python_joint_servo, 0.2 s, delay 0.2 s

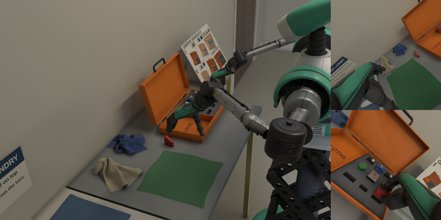R joints 60 78 -75 111 48 -45 44, 497 -326 896, 4 -2 -100, 100 8 4, 9, tips 15 35 125, 23 60 125, 6 59 125, -10 43 56, -22 42 51. L joints 37 96 -27 134 72 -63 47, 412 301 1062, 0 0 -100, -100 2 0, 96, tips 15 12 123, 21 -106 124, 4 -106 125, -13 -107 122, -28 -104 102. Torso joints 298. Base. Camera -42 1355 1838, 39 -77 -51, -91 -42 -6
right.servo_j([1.051, 1.356, -1.311, 1.945, 0.845, -0.778, 0.776])
right.gripper.move(0.009)
right.move_thumb(0.015, 0.035, 0.125)
right.move_index(0.023, 0.060, 0.125)
right.move_middle(0.006, 0.059, 0.125)
right.move_ring(-0.010, 0.043, 0.056)
right.move_little(-0.022, 0.042, 0.051)
left.servo_j([0.637, 1.682, -0.463, 2.347, 1.262, -1.102, 0.813])
left.gripper.move(0.096)
left.move_thumb(0.015, 0.012, 0.123)
left.move_index(0.021, -0.106, 0.124)
left.move_middle(0.004, -0.106, 0.125)
left.move_ring(-0.013, -0.107, 0.122)
left.move_little(-0.028, -0.104, 0.102)
torso.move(0.298)
base.move(0.000, 0.000, 0.000)

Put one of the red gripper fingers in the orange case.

right.servo_j([1.019, 1.353, -1.323, 1.912, 0.815, -0.733, 0.790])
right.gripper.move(0.000)
right.move_thumb(0.016, 0.050, 0.120)
right.move_index(0.022, 0.054, 0.123)
right.move_middle(0.006, 0.052, 0.122)
right.move_ring(-0.010, 0.044, 0.056)
right.move_little(-0.021, 0.042, 0.051)
left.servo_j([0.638, 1.683, -0.463, 2.347, 1.262, -1.101, 0.813])
